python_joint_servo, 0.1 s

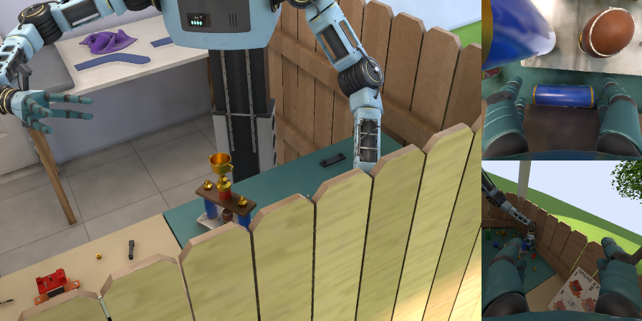R joints 65 64 -73 76 -10 70 153, 542 -226 497, 16 98 -7, 93 -13 35, 112, tips 19 -66 131, 19 66 131, -19 66 131, -19 -66 131. L joints 15 38 -24 59 50 -65 -52, 431 409 41, 3 -8 -100, -67 74 -8, 112, tips 19 66 131, 19 -66 131, -19 -66 131, -19 66 131. Torso joints 901. Base. Camera 1304 374 1035, -75 -22 -62, -22 97 -8
right.servo_j([1.142, 1.126, -1.269, 1.331, -0.183, 1.217, 2.671])
right.gripper.move(0.112)
right.move_thumb(0.019, -0.066, 0.131)
right.move_index(0.019, 0.066, 0.131)
right.move_middle(-0.019, 0.066, 0.131)
right.move_ring(-0.019, -0.066, 0.131)
left.servo_j([0.264, 0.664, -0.426, 1.032, 0.872, -1.136, -0.909])
left.gripper.move(0.112)
left.move_thumb(0.019, 0.066, 0.131)
left.move_index(0.019, -0.066, 0.131)
left.move_middle(-0.019, -0.066, 0.131)
left.move_ring(-0.019, 0.066, 0.131)
torso.move(0.901)
base.move(0.000, 0.000, 0.000)

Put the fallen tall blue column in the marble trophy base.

left.servo_j([0.274, 0.649, -0.432, 0.996, 0.867, -1.115, -0.923])
left.move_index(0.019, -0.067, 0.131)
